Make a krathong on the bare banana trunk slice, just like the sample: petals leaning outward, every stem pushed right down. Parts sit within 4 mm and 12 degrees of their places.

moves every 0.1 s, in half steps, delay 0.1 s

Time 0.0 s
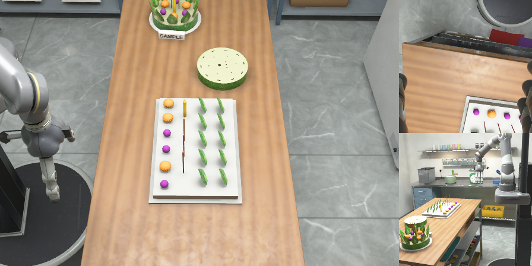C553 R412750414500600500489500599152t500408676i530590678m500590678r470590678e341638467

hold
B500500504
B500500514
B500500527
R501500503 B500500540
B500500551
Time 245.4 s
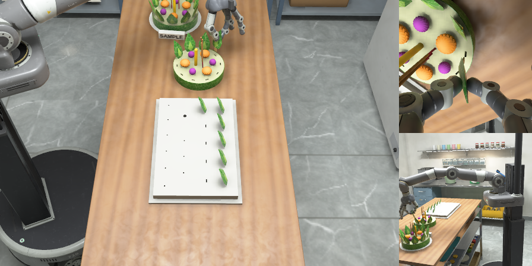C553 R526788589501596474576516563002t500484675i530595677m500510678r470594676e437707564

R500516500
R500516500499500502500
R500514500
R499512502
R500512500
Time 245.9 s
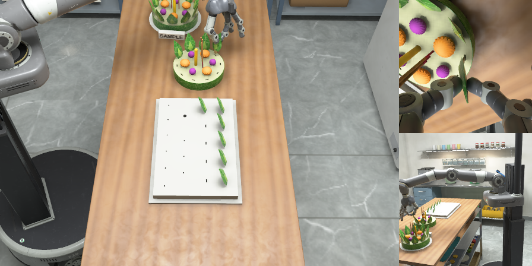C553 R526792589500596473576517563002t500484675i530595677m500510678r470594676e438711564

R500510500
R500512500m500490496
R500514500
R500516500
R500516500
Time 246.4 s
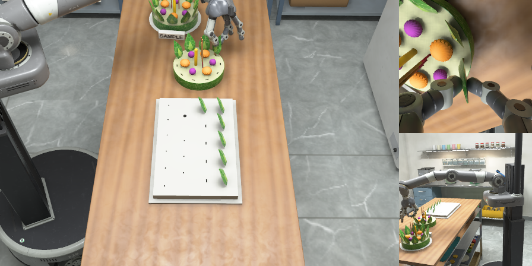C553 R525796589500596473576517563002t500484675i530595677m500510678r470594676e438713565

R500518500
R500518500
hold
R500502500
hold
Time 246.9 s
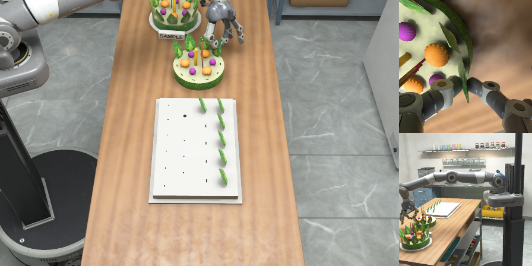C553 R526799589500596473576517563002t500485675i530595677m500510678r470594676e438715565

hold
Rt500504498m500495498
Rt500501500m500499500
R500500500t500498500m500501500
Rt500497500m500502500
Rt500496500m500503500
Rt500491500i500509496m500510500r500509496
Ri500517491m500511500r500519490
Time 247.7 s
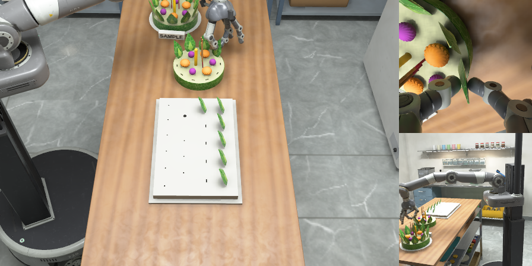C553 R526800589500596473576517563012t500480676i530596676m500515678r470596675e438715565

Rt500495500i500517490m500508500r500518490
Rt500498500i500514490r500516490
Ri500512491r500513491
Ri500512491r500510492
Rr500506495
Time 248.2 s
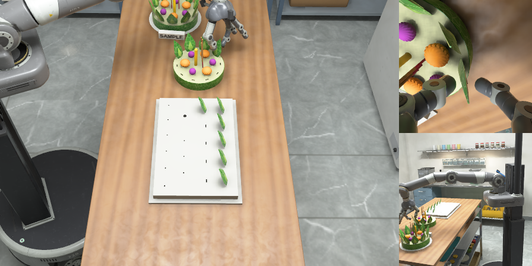C553 R526799589500596473576517563024t500475676i530620661m500523678r470621660e438715565

R500492500r500503497
R502484501502500496500i500502498r500502498
R505468504505500494500
R506452505509500491500
R506444505508500493500
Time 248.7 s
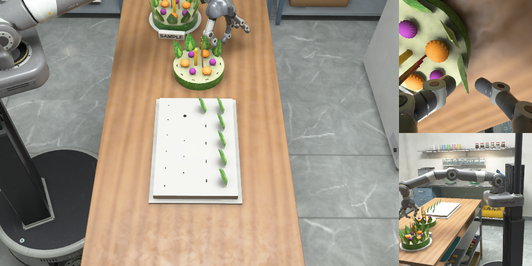C553 R527793590505597477576512564025t500475676i530624657m500523678r470624657e437705563

R504442502504502495500
R500442491503516499500
R494436475503538503500
R490440463505556504500
R487454455505568504500
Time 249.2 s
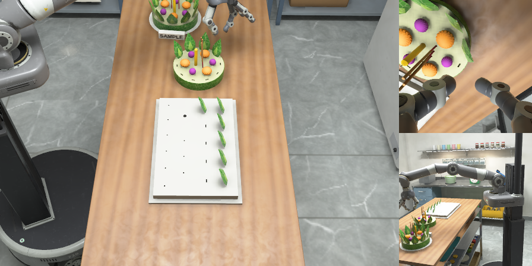C553 R526776586500598480590509543025t500475676i530625657m500523678r470625657e436698560

R485470450506572505500
R485478450506574505500e511486457
R485482445507574503500
R484488447508574501500
R484490449508574501500
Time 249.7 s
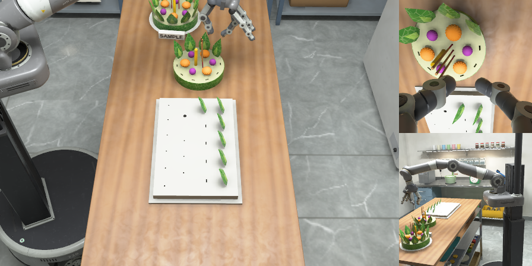C553 R522770572487599492596511474025t500475676i530625657m500523678r470625657e437690549

R483492451509574500500
R484496449507574499500
R482496448508574497500
R484498449506574496500
R483500451507574494500
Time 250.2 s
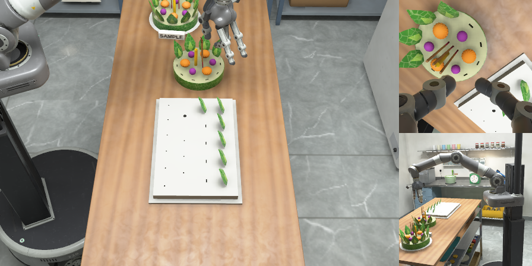C553 R517769558489599508556513418025t500475676i530625657m500523678r470625657e431675538

R483504451505574494500
R481504450503574493500
R482506452503574493500
R482506452503574493500
R482508452501572494500
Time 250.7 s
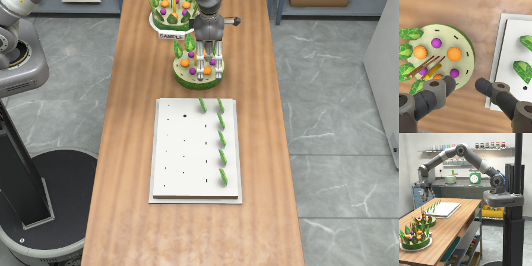C553 R513771545504599515489516402025t500475676i530625657m500523678r470625657e420661534

R482510452499572493500
R482514452497574492500
R481514454496574494500
R483516455496574494500
R485520456494574493500
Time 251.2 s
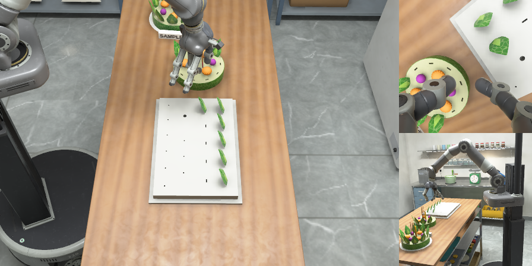C553 R508775531519598506429517432025t500475676i530625657m500523678r470625657e412655540

R483526455492574494500
R485530456491572496500
R488534459493568497500
R488538464493560497500
R492536474495544498500e515530535
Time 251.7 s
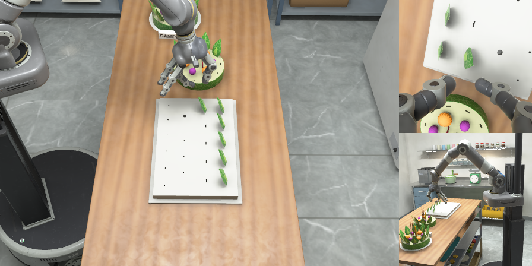C553 R504783519520597486402519490025t500475676i530625657m500523678r470625657e413660554

R495530487496522500500
R499520493497508501500
hold
hold
hold
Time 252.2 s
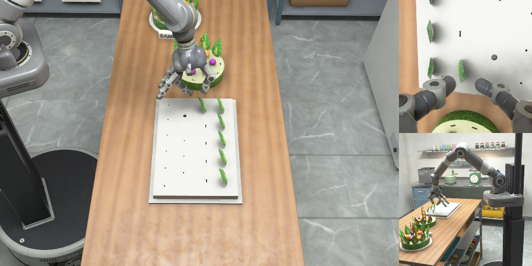C553 R504788517518597483402519500025t500475676i530625657m500523678r470625657e415663556

hold
R502508501
R504516500
R506530501
R509540500
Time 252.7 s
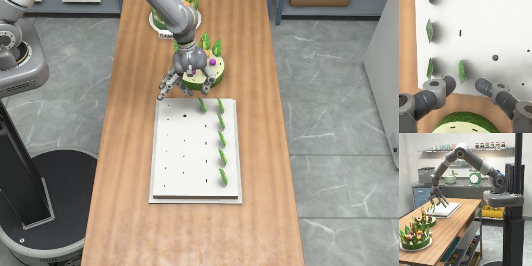C553 R505791517518597483402519500025t500475676i530625657m500523678r470625657e417666556

R511546500
R513544501
R509532500
R504520500
R503510499
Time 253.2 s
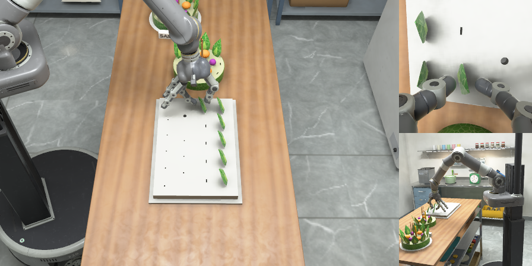C553 R507801517518597483402518500025t500475676i530625657m500523678r470625657e423672557

hold
R500502500
Rt500504500m500496500
Rm500495500
Rt500504500m500495500
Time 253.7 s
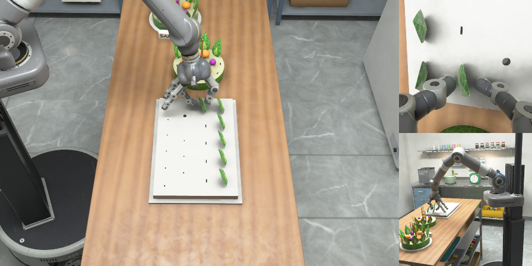C553 R508802517518597483402519500020t500477676i530625657m500521678r470625657e423673556

Rt500504500m500495500
Rt500504500m500495500
Rt500504500m500495500
Rt500504500m500495500
Rt500504500m500495500
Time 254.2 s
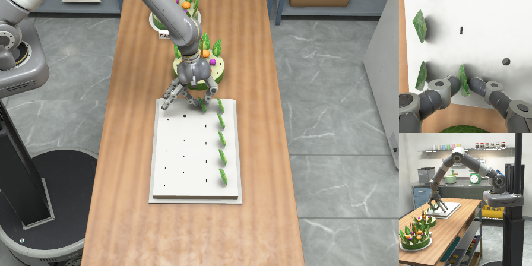C553 R508802517518597483402519500007t500482676i530625657m500513678r470625657e423672556

Rt500504500m500495500
Rt500499500m500499500
Rt500502499i500498501m500495498r500499501
Rt500505497i500493506m500491495r500494505
R500498500t500508497i500493506m500488495r500493506
R500490500i500492506r500492506
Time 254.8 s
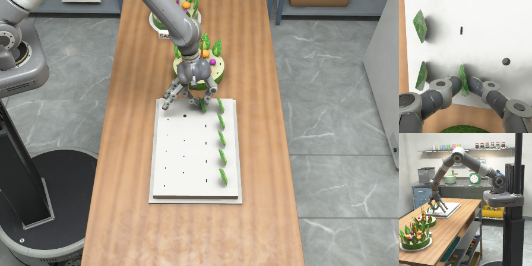C553 R508802517518597483402519500003t500484675i530621660m500510678r470622659e423672556

R500482500i500492506r500492506
R500472500i500492506r500492506
R500464500i500492505r500492505
R500468500i500492505r500492505
R500476500i500492505r500492505
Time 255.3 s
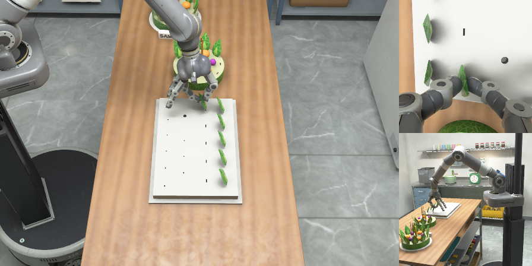C553 R508796517519597483402519500002t500484675i530610668m500510678r470611668e421670557

R500488500i500492505r500492505
Ri500492504r500492505
Rr500492504
Ri500496502
R500498500i500497501
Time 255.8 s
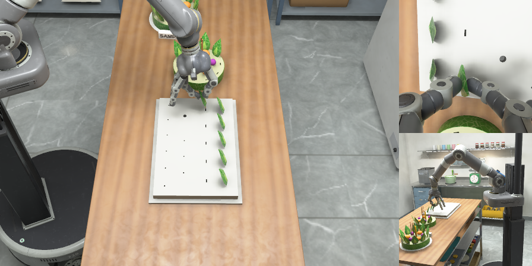C553 R507793517518597483402519500002t500484675i530597675m500510678r470598675e419668557

R501490503500498500500
R502478505500490500500
R506468516500472500500
R512464527500452500500
R516468538500436500500
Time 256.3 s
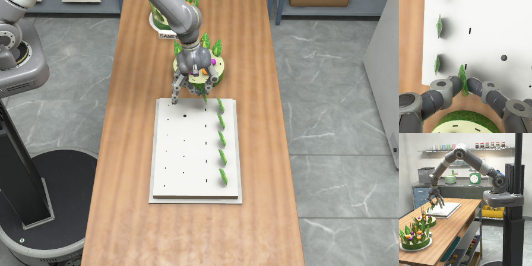C553 R509788520521597486403519484002t500484675i530595676m500510678r470596676e416663553

R518476543501428503500e493472442
R520482544501424503500
R520486544500424500500
R519490546500424500500
R519494546499424502500
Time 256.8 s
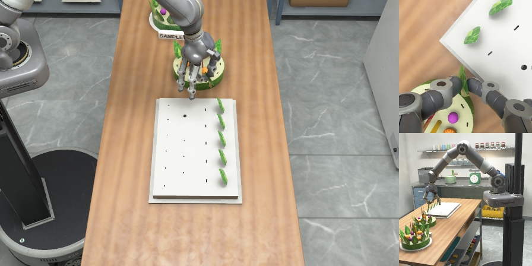C553 R514782532524597501436517425002t500484675i530595676m500510678r470596676e417659539

R522496543500424500500
R520498542502422501500
R520498544502422501500
R521498545500424500500
R521502545500424500500
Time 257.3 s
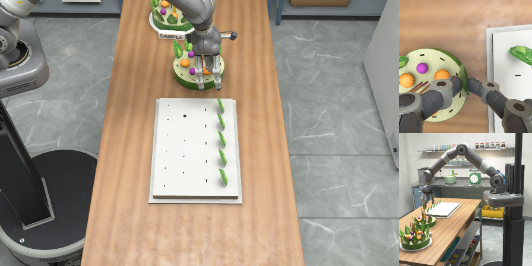C553 R519781545517597516503516401002t500484675i530595676m500510678r470596676e424664530

R521502545500424500500
R521504545500424500500
R521504547499424497500
R521506547499424497500
R521508547501424498500
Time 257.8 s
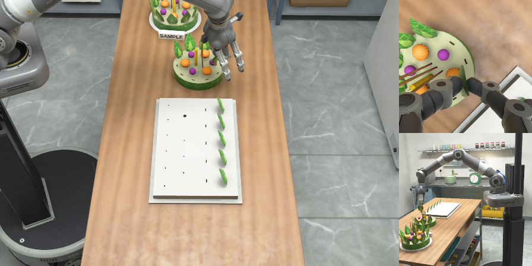C553 R525782558503598522569514429002t500484675i530595676m500510678r470596676e434677529

R522512547500424500500
R522514547500424500500
R519516546501430498500
R515518540501438498500
R512518527501456498500
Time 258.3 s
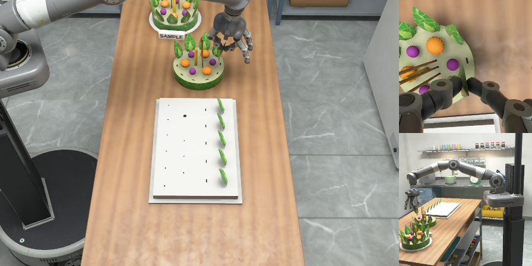C553 R530785570489598519599513490002t500484675i530595676m500510678r470596676e444701536

R506518516500476500500
R502510505500490500500
hold
hold
hold
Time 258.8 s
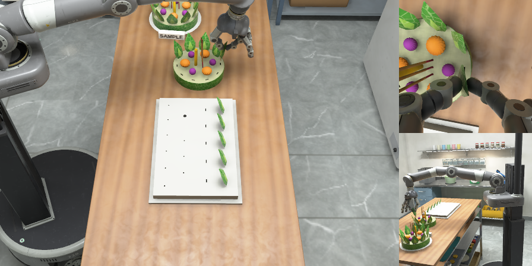C553 R531788573486598517599513507002t500484675i530595676m500510678r470596676e445709539

R499508502498500499500
R499516502
R499520502
R502520501
R502516501
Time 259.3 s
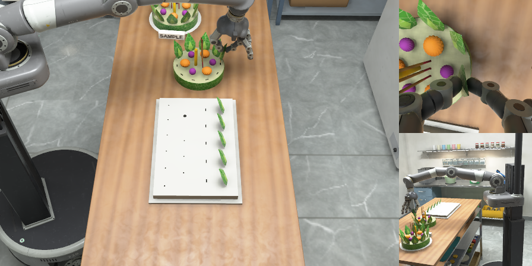C553 R531792573486598516599513507002t500484675i530595676m500510678r470596676e446710539

R500514500
R500512500
R500512500
R500514500
R500518500
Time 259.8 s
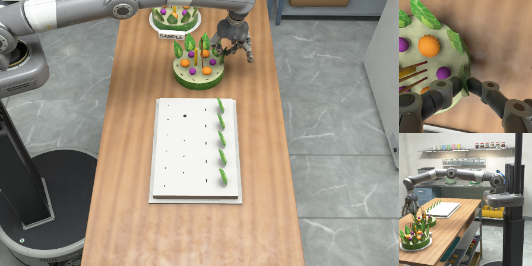C553 R531796574486598516599513507002t500484675i530595676m500510678r470596676e446712539

R500518500
R500516500
R500510500
R500504500
hold
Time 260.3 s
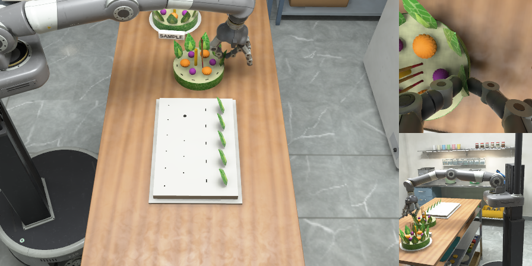C553 R531799574486598516599512507002t500484675i530595676m500510678r470596676e446714539

hold
R500502500499500502500t500504499m500495498r500499500
R500500500t500500499m500499500r500499500
Rt500498500m500501500r500501500
Rt500497500m500502500r500501500
Rt500496500m500504500
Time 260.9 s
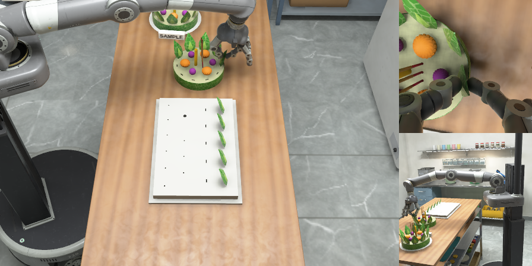C553 R531799574486598516599513507005t500482675i530595676m500512678r470596676e446715540

Rt500492500i500508496m500511500r500508496
Rt500492500i500519490m500511500r500517490
Rt500495500i500520488r500518489
Ri500518488r500516489
Ri500512490r500513490
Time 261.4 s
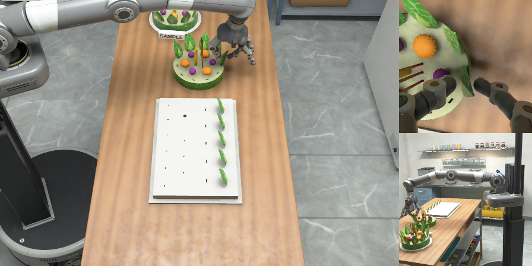C553 R531799574486598516599513507025t500474676i530613666m500523678r470612667e446715540

Ri500509493r500510493
R500498500r500506495
R502492501501500498500i500503498
R502484501500500496500
R506466501501500494500r500504496
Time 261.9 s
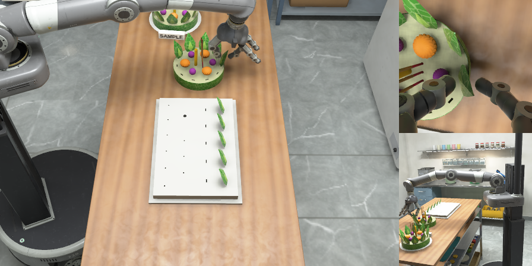C553 R531799574487598516599512507026t500474676i530625657m500524678r470621660e446712539

R511448500500500489500r500505496
R512444497500502489500
R509452495501504494500
R504468482500512496500r500501499
R499480464498526499500
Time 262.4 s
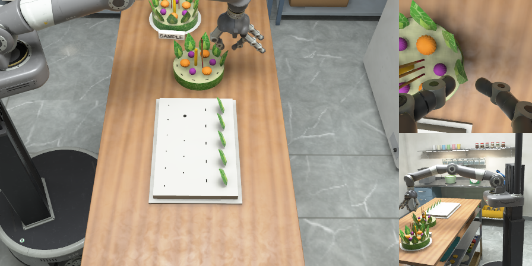C553 R534786573494598517600505505026t500474676i530625657m500524678r470625657e443700537

R492484439497542501500e487444461
R489488418498556504500
R489488403498564504500
R488492396498570505500
R486492395498574505500
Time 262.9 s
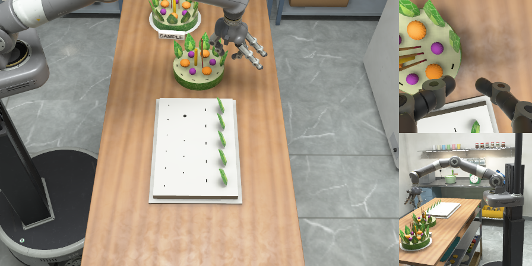C553 R532783552500599516590506457026t500474676i530625657m500524678r470625657e438684526

R486494395499574506500
R488496391500574504500
R488498391500574504500
R487498393502574505500
R489498394502574505500
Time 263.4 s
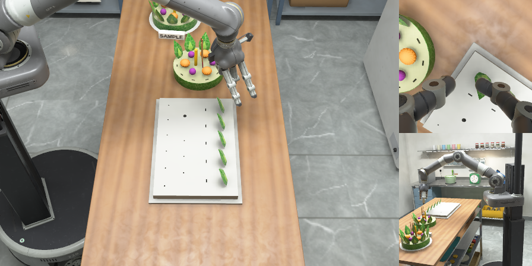C553 R529782523506599514538510408026t500474676i530625657m500524678r470625657e433675517

R489500394502572505500
R489500394503572503500
R486502395503574503500
R486502395503574503500
R489504394504572502500
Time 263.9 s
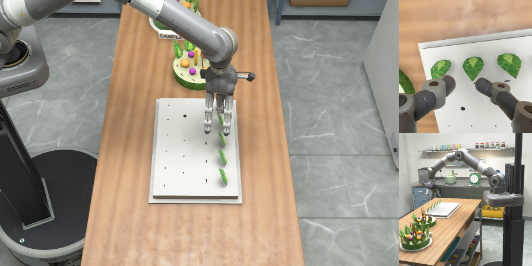C553 R525782493511599511468514406026t500474676i530625657m500524678r470625657e431674511

R489506394504572502500
R489506394504574502500e501512468
R489506394504574500500e501514468
R488508396505572498500
R488510400505570498500
